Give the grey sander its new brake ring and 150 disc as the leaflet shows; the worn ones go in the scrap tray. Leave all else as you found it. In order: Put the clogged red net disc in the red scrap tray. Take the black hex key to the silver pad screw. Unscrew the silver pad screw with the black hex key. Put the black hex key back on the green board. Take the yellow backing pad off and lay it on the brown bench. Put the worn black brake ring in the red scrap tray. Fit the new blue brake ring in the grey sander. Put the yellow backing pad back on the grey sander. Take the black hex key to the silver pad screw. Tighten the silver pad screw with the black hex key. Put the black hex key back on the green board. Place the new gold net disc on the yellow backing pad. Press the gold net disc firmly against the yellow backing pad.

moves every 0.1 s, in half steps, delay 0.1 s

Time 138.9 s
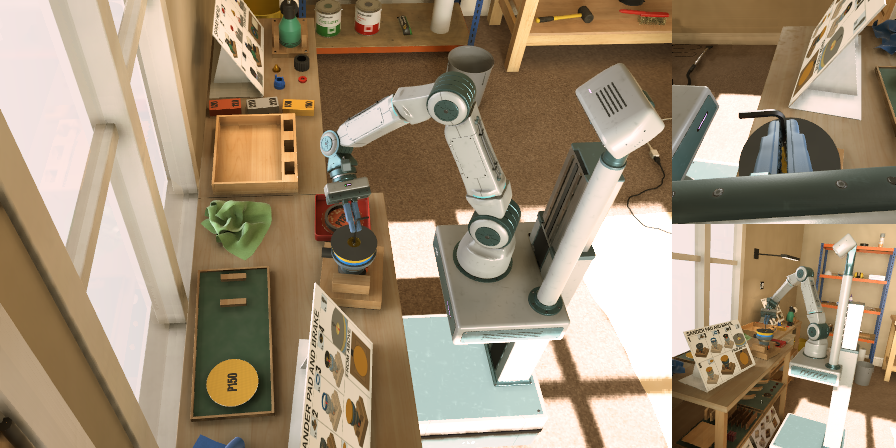C550 R522828517521550416403500476005e574741545

hold
R500502500
hold
R500502500500502500500
R498502500500514500500
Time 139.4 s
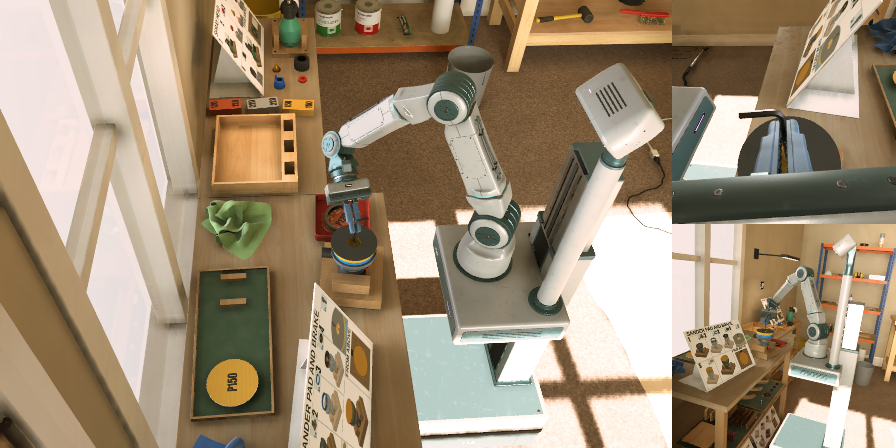C550 R522829517520550416403500477005e573741545

R496504498502530500500
R496504498502538500500
R496504498502538500500
R496504498500534500500
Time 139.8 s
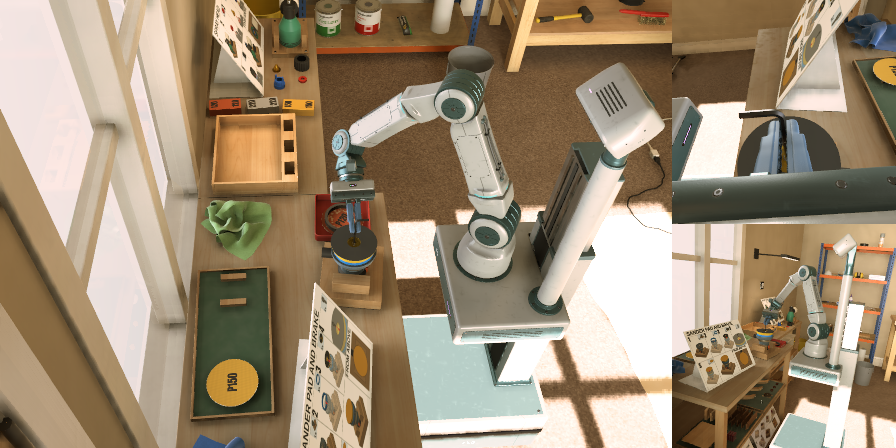C550 R521829517505550414400500494005e578739544

R496504498500532500500
R496504498500528500500
R496504498502528500500
R496504498500528500500
